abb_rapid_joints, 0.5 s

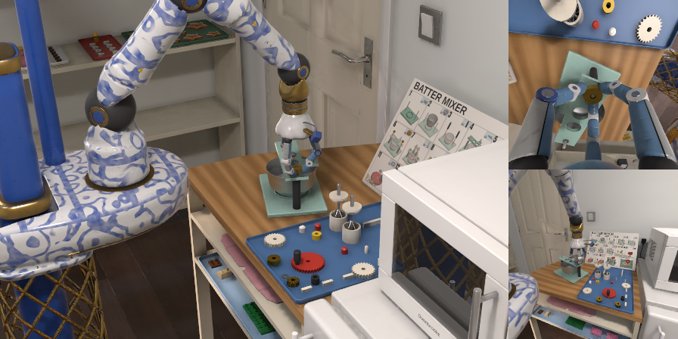R joints 45 32 37 114 -29 42 -146, 463 -109 925, 1 -1 -100, -91 41 -1, 23, tips 0 -20 146, 17 9 146, -17 10 146. Torso joints 564. Base. Camera -266 -1564 1753, 35 82 -45, 91 -41 -4
MoveAbsJ [44.7,32.2,36.7,114.4,-28.9,42.1,-145.9], vmax, fine, tool0;
g_MoveTo 23.3;
Set_thumb [0.0,-19.8,146.0];
Set_index [16.6,9.4,146.0];
Set_middle [-17.4,9.9,146.4];
Set_torso [564.3];
Set_base [0.0,0.0,0.0];

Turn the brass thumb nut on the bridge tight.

MoveAbsJ [37.1,29.8,27.1,114.2,-21.1,40.6,-112.7], vmax, fine, tool0;
g_MoveTo 8.1;
Set_thumb [0.0,-8.1,140.9];
Set_index [1.9,1.8,138.5];
Set_middle [-2.5,0.9,138.3];
Set_base [0.1,0.2,0.0];
